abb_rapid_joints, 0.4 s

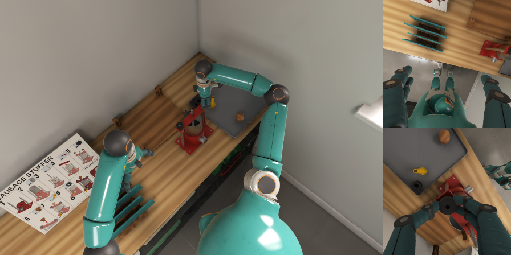R joints 126 99 -104 89 -71 92 60, 453 -486 1052, 0 0 -100, -68 73 1, 24, tips 0 -21 144, 12 18 146, -12 21 146. L joints 137 33 -67 67 -64 112 -17, 438 -30 1227, 0 0 -100, 0 -100 0, 126, tips 0 75 145, 12 -74 147, -12 -74 147. Torso joints 443. Base. Camera 90 81 2076, 29 -36 -88, -84 -54 -6
T_ROB_R: MoveAbsJ [126.3,99.4,-103.6,88.8,-71.2,92.5,59.5], vmax, fine, tool0;
T_ROB_R: g_MoveTo 23.6;
T_ROB_R: Set_thumb [0.0,-21.3,144.5];
T_ROB_R: Set_index [11.5,18.3,145.7];
T_ROB_R: Set_middle [-11.5,20.7,146.4];
T_ROB_L: MoveAbsJ [136.6,33.0,-66.7,67.4,-64.4,112.2,-17.2], vmax, fine, tool0;
T_ROB_L: g_MoveTo 126.1;
T_ROB_L: Set_thumb [0.0,75.1,145.4];
T_ROB_L: Set_index [11.5,-74.1,146.5];
T_ROB_L: Set_middle [-11.5,-74.1,146.5];
Set_torso [443.3];
Set_base [0.0,0.0,0.0];

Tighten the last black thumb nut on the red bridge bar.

T_ROB_R: MoveAbsJ [129.1,99.7,-106.3,89.2,-70.8,92.1,110.9], vmax, fine, tool0;
T_ROB_R: g_MoveTo 8.6;
T_ROB_R: Set_thumb [0.0,-8.7,139.7];
T_ROB_R: Set_index [11.5,8.2,142.1];
T_ROB_R: Set_middle [-11.5,10.7,143.4];
T_ROB_L: MoveAbsJ [136.9,33.0,-66.7,67.3,-64.4,112.4,-17.1], vmax, fine, tool0;
Set_torso [442.0];
Set_base [0.1,0.0,0.0];
